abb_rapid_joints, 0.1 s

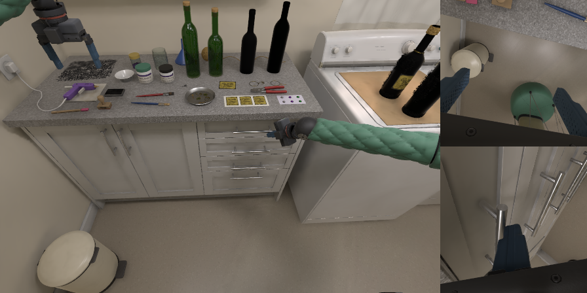R joints 63 59 -89 105 50 -29 -58, 807 -268 37, 58 42 -70, -62 -34 -71, 0. L joints 91 60 -77 99 92 -103 39, 783 413 402, 0 0 -100, 0 -100 0, 110. Torso joints 699. Camera 140 -3 698, 67 -3 -74, -5 -100 0
T_ROB_R: MoveAbsJ [63.2,59.4,-89.2,105.5,50.2,-29.0,-58.0], vmax, fine, tool0;
T_ROB_R: g_MoveTo 0.0;
T_ROB_L: MoveAbsJ [90.6,59.7,-77.1,98.6,92.1,-102.9,39.1], vmax, fine, tool0;
T_ROB_L: g_MoveTo 110.0;
Set_torso [699.4];

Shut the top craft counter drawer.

T_ROB_R: MoveAbsJ [63.0,59.0,-89.0,104.8,49.6,-28.8,-57.6], vmax, fine, tool0;
T_ROB_L: MoveAbsJ [90.5,59.6,-77.1,98.3,92.0,-102.9,39.0], vmax, fine, tool0;
